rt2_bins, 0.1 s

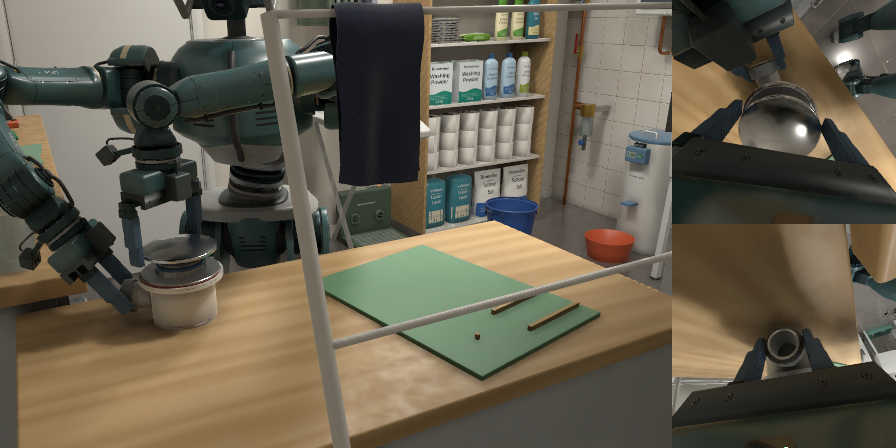R 516 -126 35, -2 59 -81, -100 -4 0, 50. L 501 -63 111, 0 -1 -100, -86 52 0, 110. Base. Camera 1381 179 444, -94 1 -33, 2 100 -2

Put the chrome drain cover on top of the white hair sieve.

0 128 128 128 128 128 128 163 127 127 128 128 128 128 0 128 128 128
